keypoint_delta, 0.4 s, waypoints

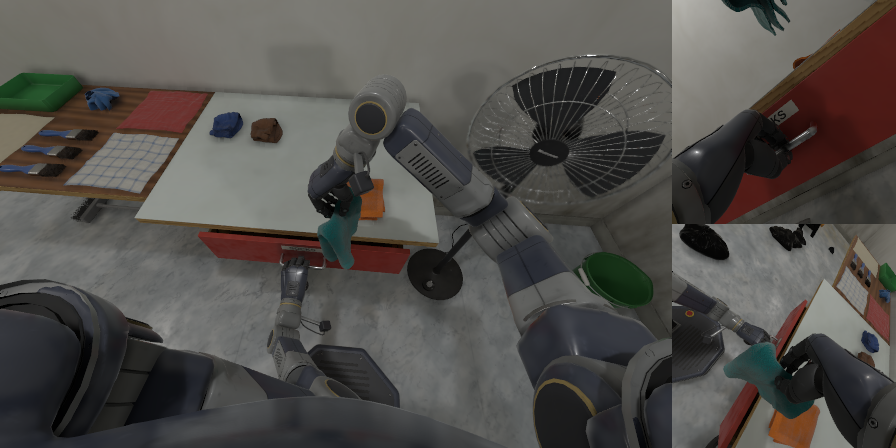R 5 431 308, 28 96 -2, -96 28 8, 4, tips 16 40 123, 21 60 126, 3 58 126, -13 53 121, -28 54 109. L -97 743 319, 7 67 74, -7 75 -66, 0, tips 16 -42 122, 20 -53 123, 5 -52 123, -12 -54 122, -28 -58 110. Base. Head 5 57. Camera 1432, 0 84 54, 100 0 0

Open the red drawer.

R500499499495502500504500499t502521491i499484494m501492497r500500500l500500500 L499498490501501499500501499t503475488i500510496m499502499r500505498l501505499 B500500500
